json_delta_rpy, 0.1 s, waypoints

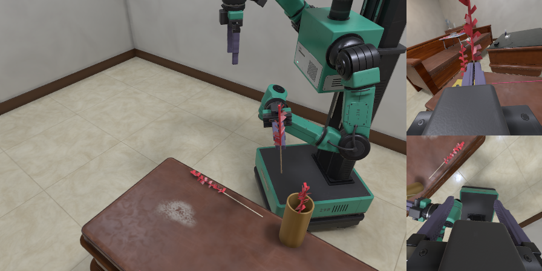R 413 74 443, 0 0 -100, 0 -100 0, 80. L 334 374 312, 21 98 -4, 96 -22 -16, 2. Camera 576 932 812, -5 -78 -62, -100 9 -3

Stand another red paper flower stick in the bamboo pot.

{"right": {"position": {"x": -0.1, "y": 0.0, "z": 0.0}, "rotation": {"roll": 0.1, "pitch": -0.1, "yaw": 0.0}}, "left": {"position": {"x": -44.9, "y": 20.3, "z": 16.1}, "rotation": {"roll": 7.6, "pitch": -8.6, "yaw": 8.6}, "grip": 0.00}}
